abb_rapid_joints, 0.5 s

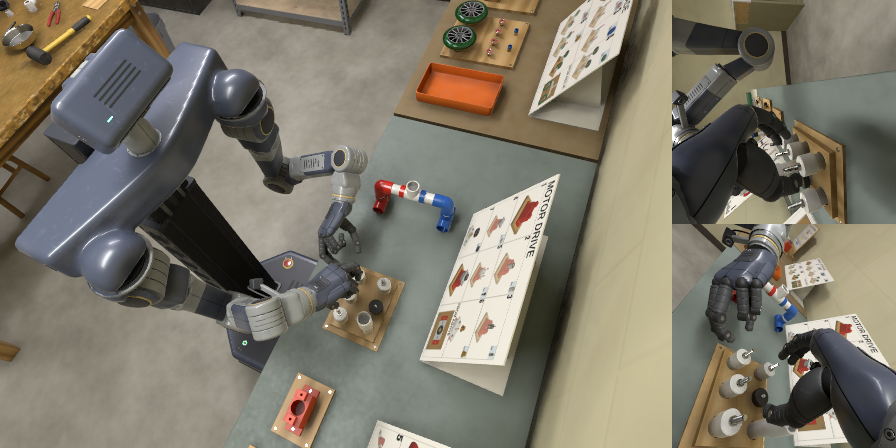R joints -27 22 23 119 38 -106 -54, 407 -24 142, 25 20 -95, 22 94 25, 63, tips 15 8 124, 24 85 126, 6 86 125, -10 40 66, -22 39 60. L joints 96 8 -89 122 69 -100 -122, 355 76 86, 61 -45 -65, 59 81 0, 48, tips 15 -16 124, 24 -78 125, 6 -78 125, -10 -40 66, -21 -39 59. Torso joints 557. Base. Camera 677 -275 1072, -34 37 -87, 89 43 -16
T_ROB_R: MoveAbsJ [-27.0,22.3,22.6,119.5,37.9,-106.1,-53.5], vmax, fine, tool0;
T_ROB_R: g_MoveTo 62.8;
T_ROB_R: Set_thumb [15.1,7.7,124.2];
T_ROB_R: Set_index [23.8,85.1,125.8];
T_ROB_R: Set_middle [6.0,86.0,124.7];
T_ROB_R: Set_ring [-10.1,40.0,65.6];
T_ROB_R: Set_little [-21.6,39.0,59.8];
T_ROB_L: MoveAbsJ [95.5,7.9,-88.8,121.6,68.6,-100.4,-122.1], vmax, fine, tool0;
T_ROB_L: g_MoveTo 47.5;
T_ROB_L: Set_thumb [14.9,-15.7,124.1];
T_ROB_L: Set_index [23.8,-78.0,125.2];
T_ROB_L: Set_middle [6.4,-78.4,125.1];
T_ROB_L: Set_ring [-9.8,-40.4,65.7];
T_ROB_L: Set_little [-21.0,-39.3,59.5];
Set_torso [557.0];
Set_base [0.0,0.0,0.0];

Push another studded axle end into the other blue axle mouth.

T_ROB_R: MoveAbsJ [-15.9,11.2,24.3,123.3,54.2,-113.8,-97.2], vmax, fine, tool0;
T_ROB_R: Set_thumb [15.2,7.1,124.2];
T_ROB_R: Set_index [23.8,85.3,125.8];
T_ROB_R: Set_ring [-10.1,40.1,65.2];
T_ROB_R: Set_little [-21.4,38.6,59.8];
T_ROB_L: MoveAbsJ [95.4,7.9,-88.8,121.5,68.6,-100.4,-122.1], vmax, fine, tool0;
T_ROB_L: g_MoveTo 47.6;
T_ROB_L: Set_thumb [15.0,-15.5,124.1];
T_ROB_L: Set_index [23.8,-77.8,125.7];
T_ROB_L: Set_ring [-9.8,-40.4,65.3];
T_ROB_L: Set_little [-21.2,-39.4,58.8];
Set_base [-0.1,0.3,0.0];
